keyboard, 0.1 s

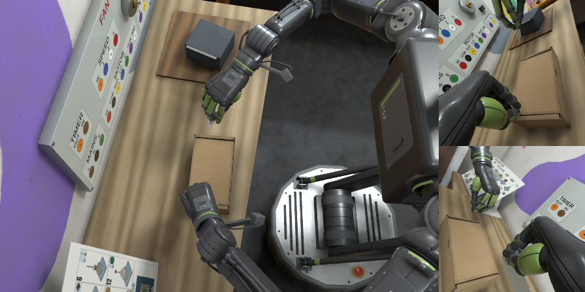R 2 1001 508, -28 91 -31, -61 -42 -68, 0, tips 12 44 123, 21 48 125, 4 52 125, -12 49 121, -28 49 109. L -32 1060 304, -6 98 20, 33 20 -92, 0, tips 15 -41 124, 21 -51 126, 4 -49 125, -13 -51 122, -27 -53 109. Base. Camera 1973, 1 92 39, 100 -1 0

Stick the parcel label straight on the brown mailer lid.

R> d3 f6 s15 k3 q5 j1 L> thumb -1 0 0
